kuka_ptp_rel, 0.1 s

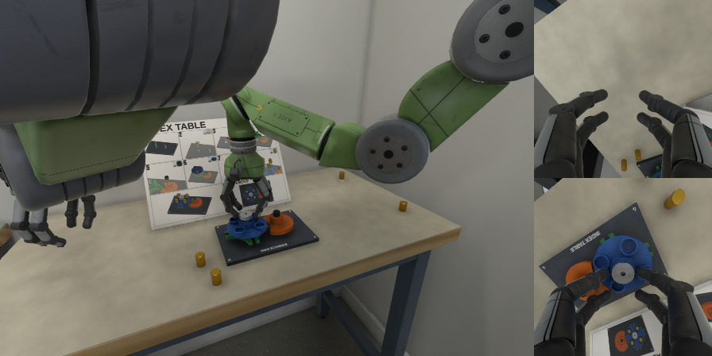R joints -23 3 19 86 128 138 102, 456 -38 886, 0 0 -100, 66 75 0, 37, tips 18 -27 147, 18 27 147, -18 25 146, -18 -25 146. L joints 15 7 41 55 133 130 -104, 542 322 922, 0 0 -100, 74 -67 0, 43, tips 18 30 146, 18 -30 146, -18 -30 146, -18 30 146. Torso joints 804. Base. Camera -24 217 1183, 78 -51 -37, -56 -83 -3

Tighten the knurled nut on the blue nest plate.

R: PTP_REL {A1 -0.40, A2 -0.06, A3 1.21, A4 -1.51, A5 0.35, A6 -0.46, A7 -11.78}
R: GRIP(37.1)
L: GRIP(43.9)
